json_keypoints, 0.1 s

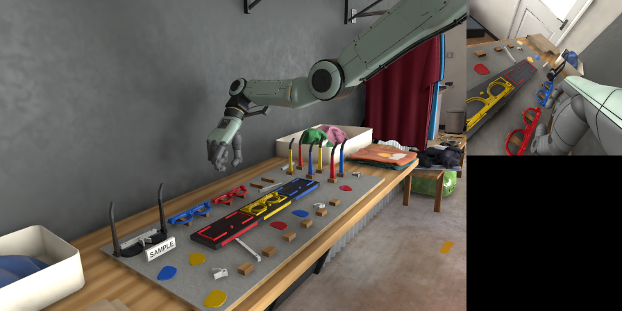R 666 259 114, 0 0 -100, -42 91 0, 22, tips 22 27 128, 22 86 130, 8 52 89, -14 48 80. Base. Camera -265 715 436, 86 -44 -26, -47 -88 -5
{"arm": {"points": [666.1, 258.7, 234.2, 675.3, 239.4, 114.2, 657.4, 277.7, 114.2], "thumb": [22.2, 27.4, 128.4], "index": [22.4, 85.5, 130.1], "middle": [8.1, 52.2, 89.4], "ring": [-13.7, 48.3, 79.6]}, "base": [0.0, 0.0, 0.000]}

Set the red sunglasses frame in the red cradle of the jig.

{"arm": {"points": [666.1, 258.7, 214.0, 675.5, 239.3, 94.1, 657.4, 277.9, 94.0], "thumb": [22.2, 27.3, 128.3], "index": [22.1, 85.5, 130.0], "middle": [8.2, 52.2, 89.6], "ring": [-13.7, 48.2, 78.8]}, "base": [0.2, 0.0, 0.000]}
